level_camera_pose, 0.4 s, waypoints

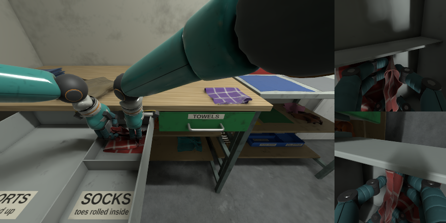R -123 332 366, -11 93 34, 14 35 -93, 11, tips 0 -15 144, 12 13 146, -12 13 146. L -216 334 365, 11 93 35, 13 -36 92, 9, tips 0 14 145, 12 -12 146, -12 -12 146. Base. Head 0 33. Camera 1055, 0 54 84, 100 0 0
R469583341489593534514535407011t500500500i500500500m500500500 L446584341511593535513464592009t500500500i500500500m500500500 B500500500 E500500

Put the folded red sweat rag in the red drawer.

R469581343489588547514548413024t500494501i500507501m500507501 L446581343511587548513451586025t500508501i500491500m500492500
